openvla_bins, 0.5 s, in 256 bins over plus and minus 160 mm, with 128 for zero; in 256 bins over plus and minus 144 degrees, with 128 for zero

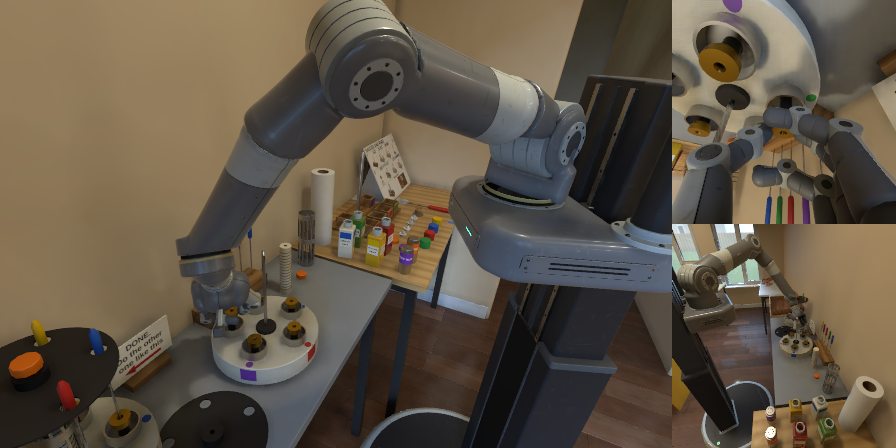R -244 196 838, -10 53 84, -99 2 -13, 24, tips 0 -26 178, 30 -12 158, 0 22 178, -30 -21 141. Base. Camera 677, 5 -90 -44

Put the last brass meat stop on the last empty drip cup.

126 142 133 128 128 128 16 128 128 128 128 128 128 128 128 128 128 128 128 128 128 128
